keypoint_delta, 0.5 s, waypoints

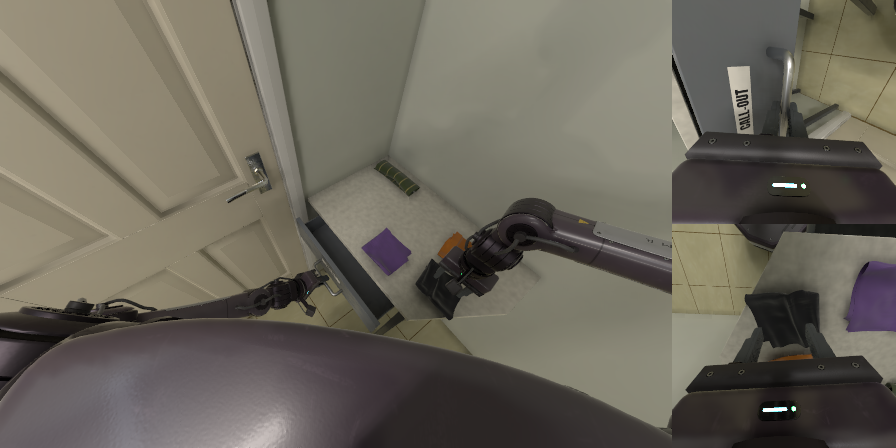R 307 600 191, -1 100 0, -68 0 73, 61. L -45 805 269, 60 67 44, -54 74 -40, 12. Base. Head 9 57. Camera 1487, 0 84 54, 100 0 0

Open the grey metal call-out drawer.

R499500499501499501501499501 L444500459505492504493509495 B500500500
